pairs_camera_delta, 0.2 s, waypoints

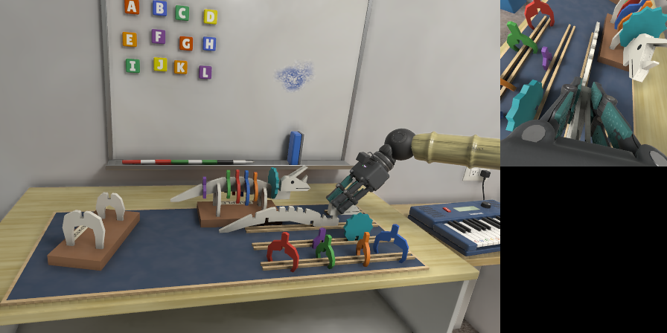R 244 98 996, -72 68 8, -23 -35 91, 17. Base. Camera 485, 8 -94 -33

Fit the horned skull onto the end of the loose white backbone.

position x=-2 y=+25 z=+8 rotation rx=+0.4 ry=+0.1 rz=+0.0 grip=-17 | base forward=+0 left=+0 turn_left=+0.0
